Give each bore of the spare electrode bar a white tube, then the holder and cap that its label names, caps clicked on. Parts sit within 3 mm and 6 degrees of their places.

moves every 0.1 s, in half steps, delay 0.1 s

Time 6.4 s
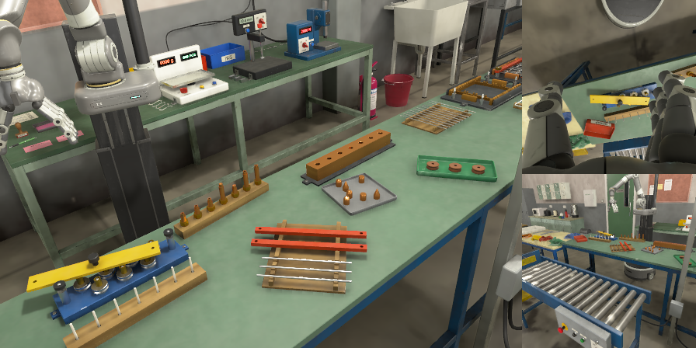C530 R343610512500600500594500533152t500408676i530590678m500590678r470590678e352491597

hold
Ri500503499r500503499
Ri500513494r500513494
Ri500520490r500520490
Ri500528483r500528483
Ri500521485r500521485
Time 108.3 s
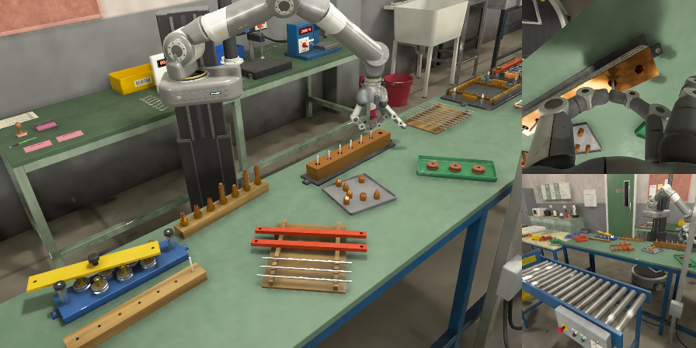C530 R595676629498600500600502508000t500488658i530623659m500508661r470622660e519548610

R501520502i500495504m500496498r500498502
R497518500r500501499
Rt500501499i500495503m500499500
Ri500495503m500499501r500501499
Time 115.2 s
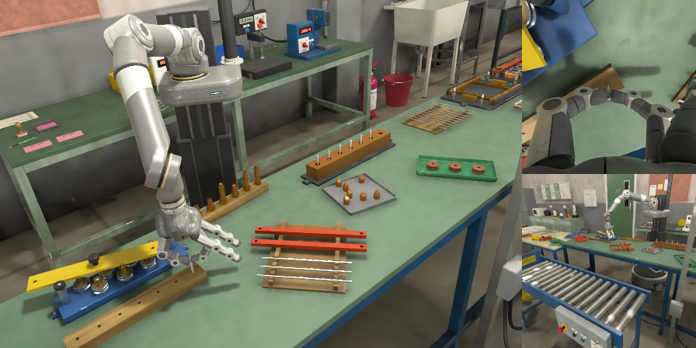C530 R443684463506600500599494508001t500486659i530624657m500511661r470624657e413555538

R500498500i500492506m500492495r500492506
R500492500t500505498i500492506m500492496r500492506
R500486500t500505498i500492506r500492506
R500482500i500492505r500492505
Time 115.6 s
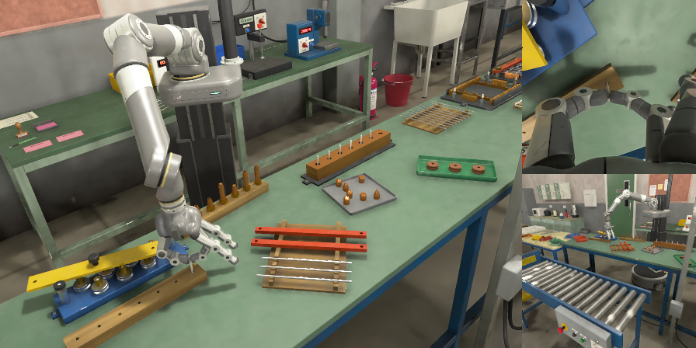C530 R443683463506600500599494508000t500486657i530615664m500510659r470615664e413555538

R500482500i500492505r500492505
R500482500i500492505r500492505
R500482500i500492505r500492505
R500480500i500492504r500492504
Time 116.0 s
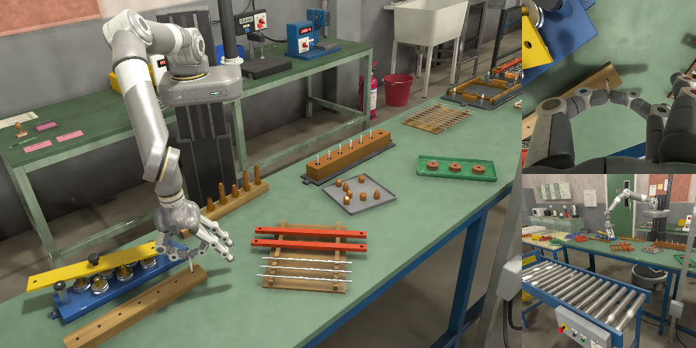C530 R443679463506600500599494508000t500486657i530604672m500510659r470604672e413552539

R501482502i500493503
R505484506i500495502r500496502
R512484513i500497502r500496501
R532482533
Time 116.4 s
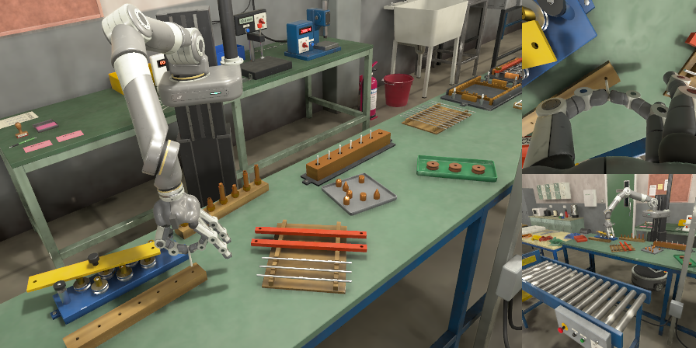C530 R443676464506600500599494508000t500486657i530597675m500510659r470598675e413549540

R552484554
R566482568
R570482575e523452521
R573484578
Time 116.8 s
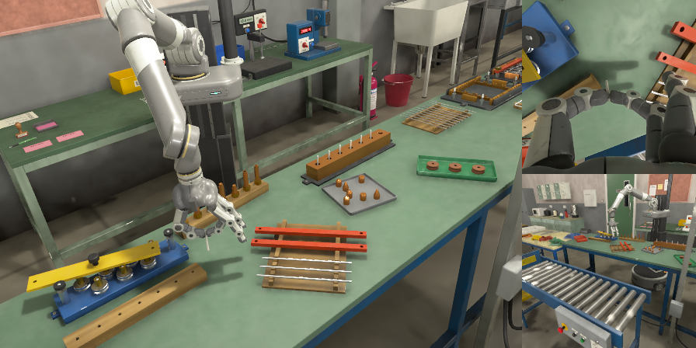C530 R456671476506600500599494508000t500486657i530595677m500510659r470594676e416540543

R574484580
R574484580
R573486578
R573486578
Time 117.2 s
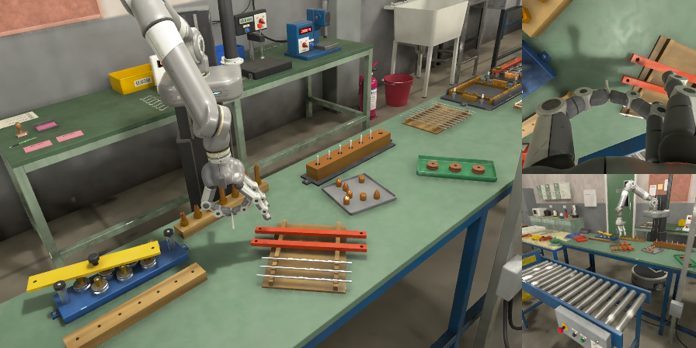C530 R472668494506600500600494508000t500486657i530595677m500510659r470594676e424529548

R573486578
R573488578
R573488578
R573486578
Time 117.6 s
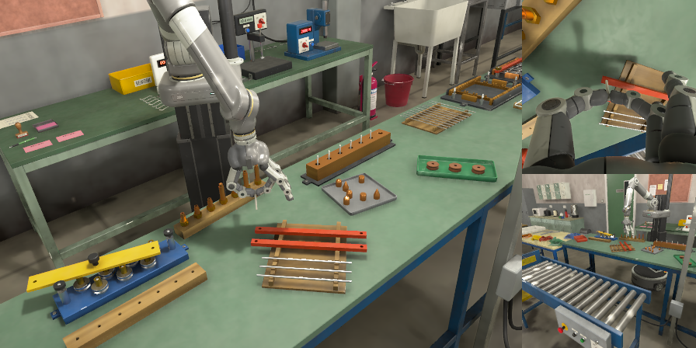C530 R489665512506600500600494508000t500486657i530595677m500510659r470594676e435522554

R573488578
R574490580
R574488580
R573488578
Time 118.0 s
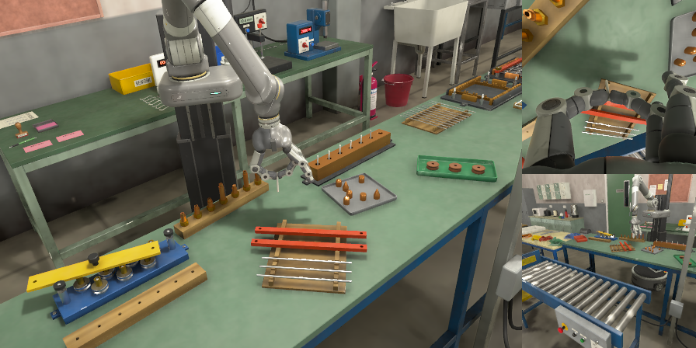C530 R506662529506600500599494508000t500486657i530595677m500510659r470594676e446517560

R573490578
R573490578
R573490578
R573490578
